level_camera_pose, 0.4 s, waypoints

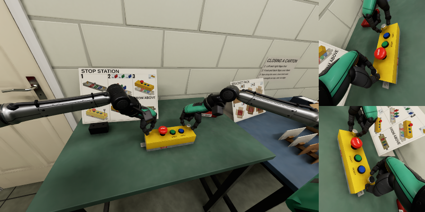R 155 340 378, 0 100 0, -85 0 53, 17, tips 15 24 125, 15 69 125, 6 43 74, -10 41 66, -22 39 60. L -30 340 339, 0 100 0, -64 0 -77, 6, tips 23 -32 124, 16 -62 124, 6 -44 63, -10 -42 56, -22 -42 51. Base. Camera 1297, 3 53 85, 100 -5 0
R539585345500600500415500553017t500500500i500500500m500500500r500500500l500500500 L492585335500600500436500423006t500500500i500500500m500500500r500500500l500500500 B500500500

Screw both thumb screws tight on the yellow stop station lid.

R539585345500600500415500553016i500499501l501500499 L492585335500600500432500426000t493471487i504527488m500499500r500499499
